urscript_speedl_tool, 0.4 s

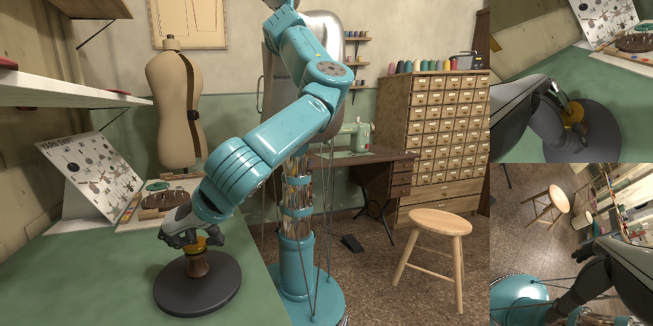R 262 329 1196, -9 96 -27, 98 4 -19, 96, tips 15 -12 123, 21 106 124, 4 106 125. L -107 255 391, 5 91 41, 100 -3 -6, 26, tips 16 -19 107, 16 -75 108, 6 -45 63. Base. Camera 329, -1 24 97, 100 5 0

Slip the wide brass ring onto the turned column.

speedl(in_tool([0.000, 0.000, 0.000, 0.00, 0.00, 0.00]), a=5) # right
rq_move(0) # right
set_thumb([0.000, 0.000, 0.000]) # right
set_index([0.000, 0.000, 0.000]) # right
set_middle([0.000, 0.000, 0.000]) # right
speedl(in_tool([-0.006, -0.001, 0.014, 0.00, 0.00, 0.00]), a=5) # left
rq_move(176) # left
set_thumb([0.000, 0.042, 0.010]) # left
set_index([-0.005, -0.041, 0.014]) # left
set_middle([0.000, 0.000, 0.000]) # left
set_base([0.000, 0.000, 0.000])
